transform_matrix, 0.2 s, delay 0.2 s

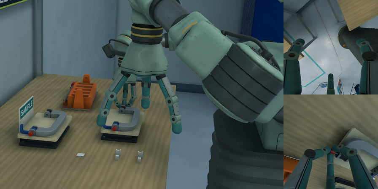R 523 -526 60, 0 3 -100, -2 100 3, 8, tips 0 -9 146, 12 6 147, -12 6 147. L 380 300 326, 0 0 -100, 0 -100 0, 142, tips 0 82 147, 71 -41 147, -71 -41 147. Base. Camera 305 1169 647, 8 -95 -30, -99 -11 6
right matrix: -1.000 -0.020 -0.004 0.523 -0.020 0.999 0.027 -0.526 0.003 0.027 -1.000 0.060; gripper: 0.008; thumb: 0.000 -0.009 0.146; index: 0.012 0.006 0.147; middle: -0.012 0.006 0.147
left matrix: 1.000 0.001 -0.002 0.380 0.001 -1.000 0.001 0.300 -0.002 -0.001 -1.000 0.326; gripper: 0.142; thumb: 0.000 0.082 0.147; index: 0.071 -0.041 0.147; middle: -0.071 -0.041 0.147
base: 0.000 0.000 0.000

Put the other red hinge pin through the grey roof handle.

right matrix: -1.000 -0.020 -0.004 0.523 -0.020 0.999 0.027 -0.526 0.003 0.028 -1.000 0.060; gripper: 0.013; thumb: 0.000 -0.012 0.146; index: 0.015 0.007 0.147; middle: -0.015 0.008 0.147
